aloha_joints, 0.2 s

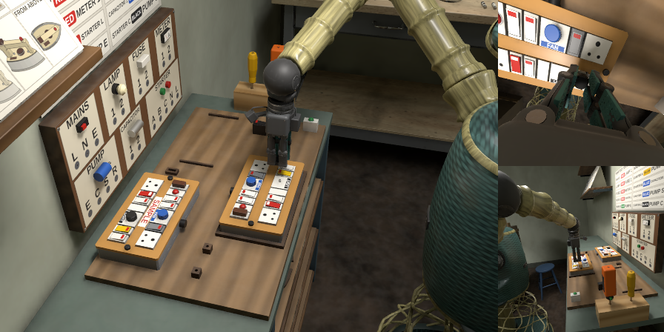R joints 134 37 58 122 -61 -71 69, 585 -86 117, 0 0 -100, 2 -100 0, 21. Torso joints 468. Camera 329 1011 965, 23 -75 -62, -96 -29 -1
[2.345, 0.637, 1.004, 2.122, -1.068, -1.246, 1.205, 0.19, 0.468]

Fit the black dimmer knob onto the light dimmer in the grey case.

[2.330, 0.585, 1.022, 2.133, -1.061, -1.206, 1.258, 0.09, 0.467]
